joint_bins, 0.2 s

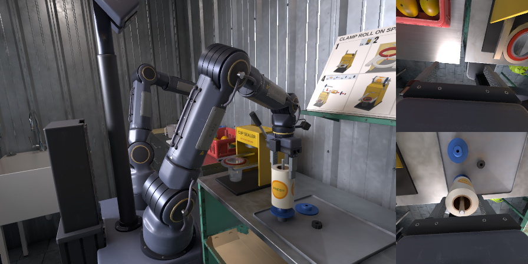R joints -14 23 -2 93 -20 69 22, 463 -172 184, 0 0 -100, -1 -100 0, 71. L joints -5 13 -19 90 -16 73 -10, 433 359 211, 0 0 -100, -1 -100 0, 110. Torso joints 523. Base. Camera -87 -753 493, 39 90 -21, 91 -41 -6

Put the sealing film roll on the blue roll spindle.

130 132 127 134 127 118 129 149 128 128 128 128 128 128 128 255 128 128 128 128
